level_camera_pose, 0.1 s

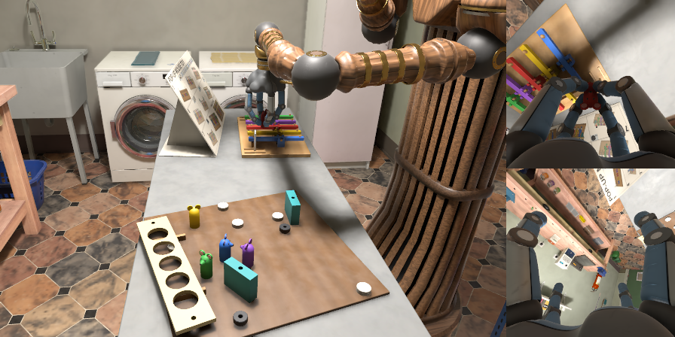R -201 -3 1273, -55 82 -17, 26 -3 -97, 195, tips 0 -110 179, 109 0 179, 0 109 179, -109 0 179. L 52 484 1286, 1 100 -1, 30 -1 -95, 19, tips 0 19 177, 20 0 177, 0 -19 177, -19 0 177. Base. Camera 611, 1 46 89, 100 -3 0
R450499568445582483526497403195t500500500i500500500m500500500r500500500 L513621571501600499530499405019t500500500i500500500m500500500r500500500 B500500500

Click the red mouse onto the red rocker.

L508621587500600500552500414005t500479487i469500478m500531478r532500478
